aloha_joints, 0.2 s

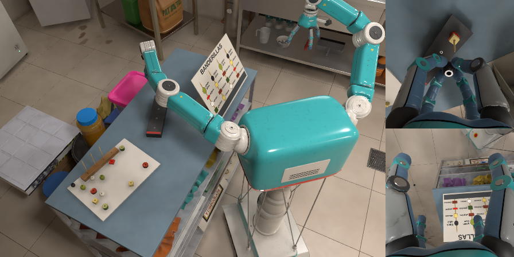R joints 117 56 -69 78 -62 115 146, 440 -205 399, 0 0 -100, 0 100 0, 126, tips 0 -73 123, 72 0 123, 0 72 123, -72 0 123. L joints 92 64 -86 43 -76 94 -28, 570 510 185, 1 -1 -100, 90 -43 1, 14, tips 0 13 123, 14 0 123, 0 -15 123, -13 0 124. Torso joints 445. Base. Camera -676 528 1313, 62 -10 -78, -22 -97 -5
[1.608, 1.118, -1.492, 0.749, -1.320, 1.643, -0.482, 0.11, 0.000, 0.013, 0.123, 0.014, 0.000, 0.123, 0.000, -0.015, 0.123, -0.013, 0.000, 0.124, 2.040, 0.975, -1.205, 1.368, -1.076, 2.010, 2.555, 1.00, 0.000, -0.073, 0.123, 0.072, 0.000, 0.123, 0.000, 0.072, 0.123, -0.072, 0.000, 0.123, 0.445, 0.000, 0.000, 0.000]

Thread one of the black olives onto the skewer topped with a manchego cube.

[1.618, 1.067, -1.493, 0.673, -1.326, 1.652, -0.505, 0.00, 0.000, 0.001, 0.117, -0.002, 0.000, 0.114, 0.000, 0.002, 0.114, 0.004, 0.000, 0.113, 2.041, 0.974, -1.205, 1.367, -1.075, 2.011, 2.555, 1.00, 0.000, -0.073, 0.123, 0.072, 0.000, 0.123, 0.000, 0.072, 0.123, -0.072, 0.000, 0.123, 0.445, 0.000, 0.000, 0.000]
